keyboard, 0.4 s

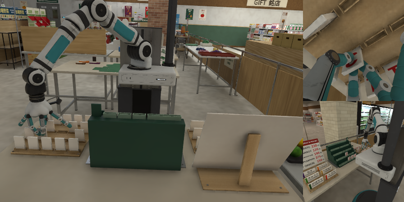R -470 485 891, 0 100 0, 0 0 -100, 7, tips 0 -13 147, 113 -37 129, 7 9 148, -7 9 148, -112 -37 129. Base. Camera 531, 1 34 94, 100 -4 0

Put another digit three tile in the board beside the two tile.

> r11 x7 thumb 0 6 -3 index -8 3 7 middle -3 -5 -3 ring 3 -4 -3 little 8 3 7
